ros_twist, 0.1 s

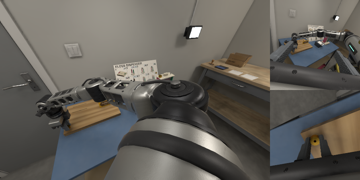R 583 -192 43, 0 -1 -100, 66 -75 0, 23. L 375 247 496, 7 -98 -16, -99 -8 7, 110. Base. Head -66 37. Camera 76 -79 558, 33 -73 -60, -91 -41 0

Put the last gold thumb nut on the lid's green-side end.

right_twist: {linear: {x: -0.101, y: -0.138, z: 0.109}, angular: {x: -0.01, y: 0.01, z: 0.18}}
right_gripper: {position: 0.019}
left_twist: {linear: {x: 0.000, y: 0.000, z: 0.000}, angular: {x: 0.00, y: 0.00, z: 0.00}}
left_gripper: {position: 0.110}
cmd_vel: {linear: {x: 0.000, y: 0.000}, angular: {z: 0.00}}
head: {pan: 0.00, tilt: 0.00}
